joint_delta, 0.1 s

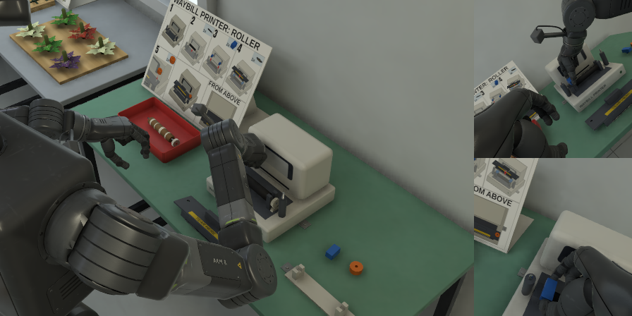R joints 39 13 -45 89 11 -75 67, 556 -31 96, 8 30 -95, 97 -26 0, 17, tips 15 24 125, 15 68 125, 6 45 63, -10 43 56, -22 42 51. L joints 14 55 -37 134 26 -49 37, 383 139 152, 25 -24 -94, -83 44 -34, 35, tips 15 -22 125, 23 -71 125, 6 -71 125, -10 -40 66, -22 -39 60. Torso joints 363. Base. Camera -304 -647 1052, 61 44 -66, 58 -81 -1

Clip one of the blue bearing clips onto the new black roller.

R498501500499500501500501t500500500i500502500m500500500r500500500l500500500 L500500500500500500500499t500500500i500499500m500500500r500500500l500500500 B500500500
